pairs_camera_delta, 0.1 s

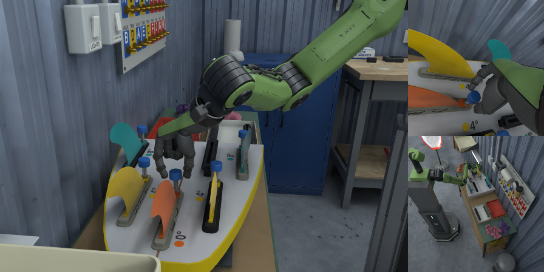R -55 72 716, -2 93 36, -81 -23 54, 10, tips 1 31 124, 28 66 126, 7 44 70, -10 42 62. Base. Camera 485, 1 -93 -36

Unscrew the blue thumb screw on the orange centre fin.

position x=+0 y=+0 z=+0 rotation rx=+0.0 ry=+0.0 rz=+0.1 grip=+8 thumb thumb_x=+14 thumb_y=-6 thumb_z=+0 index index_x=-13 index_y=+5 index_z=+0 middle middle_x=+0 middle_y=+0 middle_z=-1 ring ring_x=+0 ring_y=+0 ring_z=+0
